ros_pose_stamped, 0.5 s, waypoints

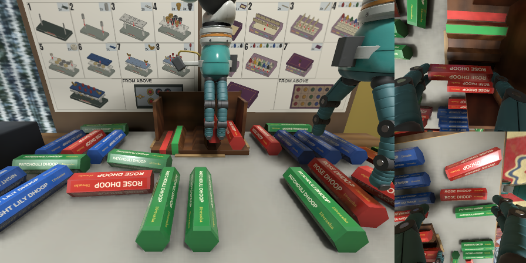R 413 -207 90, 3 0 -100, -100 7 -3, 119, tips 0 -69 146, 12 68 147, -12 68 147. L 560 -34 80, 0 0 -100, 100 -1 0, 110, tips 0 64 146, 12 -63 147, -12 -63 147. Base. Head 0 21. Camera 194 0 193, 94 0 -35, 0 -100 0
right_pose: {position: {x: 0.4131, y: -0.2066, z: 0.0900}, orientation: {x: -0.681, y: 0.733, z: -0.009, w: 0.011}}
right_gripper: {position: 0.1194}
right_thumb: {thumb_x: 0.0000, thumb_y: -0.0688, thumb_z: 0.1457}
right_index: {index_x: 0.0115, index_y: 0.0676, index_z: 0.1468}
right_middle: {middle_x: -0.0115, middle_y: 0.0677, middle_z: 0.1468}
left_pose: {position: {x: 0.5596, y: -0.0337, z: 0.0803}, orientation: {x: -0.711, y: -0.703, z: -0.001, w: 0.002}}
left_gripper: {position: 0.1097}
left_thumb: {thumb_x: 0.0000, thumb_y: 0.0641, thumb_z: 0.1462}
left_index: {index_x: 0.0115, index_y: -0.0628, index_z: 0.1473}
left_middle: {middle_x: -0.0115, middle_y: -0.0626, middle_z: 0.1472}
base: {forward: 0.0000, left: 0.0000, turn_left: 0.000}
head: {pan: 0.001, tilt: 0.361}

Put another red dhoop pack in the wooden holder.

right_pose: {position: {x: 0.4074, y: -0.2112, z: 0.0738}, orientation: {x: -0.679, y: 0.734, z: -0.002, w: 0.001}}
right_gripper: {position: 0.1188}
right_index: {index_x: 0.0115, index_y: 0.0675, index_z: 0.1468}
right_middle: {middle_x: -0.0115, middle_y: 0.0676, middle_z: 0.1469}
left_pose: {position: {x: 0.5600, y: -0.0323, z: 0.0769}, orientation: {x: -0.711, y: -0.703, z: -0.001, w: 0.001}}
left_gripper: {position: 0.0948}
left_thumb: {thumb_x: 0.0000, thumb_y: 0.0533, thumb_z: 0.1481}
left_index: {index_x: 0.0115, index_y: -0.0542, index_z: 0.1489}
left_middle: {middle_x: -0.0115, middle_y: -0.0542, middle_z: 0.1485}
base: {forward: -0.0002, left: 0.0000, turn_left: 0.000}
head: {pan: 0.000, tilt: 0.358}
